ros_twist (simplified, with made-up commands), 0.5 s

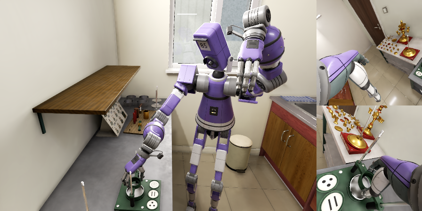R 632 -277 87, 0 -2 -100, 82 -57 1, 57, tips 15 11 124, 24 82 125, 6 83 125, -11 43 56. L 586 121 620, 0 0 -100, -100 0 0, 96, tips 15 12 123, 21 -106 124, 4 -106 125, -13 -107 122. Base. Camera 1240 104 783, -85 -36 -38, -39 92 0

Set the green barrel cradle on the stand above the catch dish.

right_twist: {linear: {x: 0.000, y: 0.000, z: -0.001}, angular: {x: 0.00, y: 0.00, z: 0.00}}
right_gripper: {position: 0.074}
right_thumb: {thumb_x: -0.002, thumb_y: -0.071, thumb_z: 0.009}
right_index: {index_x: 0.003, index_y: 0.046, index_z: 0.003}
right_middle: {middle_x: 0.000, middle_y: 0.047, middle_z: 0.007}
right_ring: {ring_x: 0.000, ring_y: -0.002, ring_z: 0.010}
left_twist: {linear: {x: 0.000, y: 0.000, z: 0.000}, angular: {x: 0.00, y: 0.00, z: 0.00}}
left_gripper: {position: 0.096}
left_thumb: {thumb_x: 0.000, thumb_y: 0.000, thumb_z: 0.000}
left_index: {index_x: 0.000, index_y: 0.000, index_z: 0.000}
left_middle: {middle_x: 0.000, middle_y: 0.000, middle_z: 0.000}
left_ring: {ring_x: 0.000, ring_y: 0.000, ring_z: 0.000}
cmd_vel: {linear: {x: 0.000, y: 0.000}, angular: {z: 0.000}}
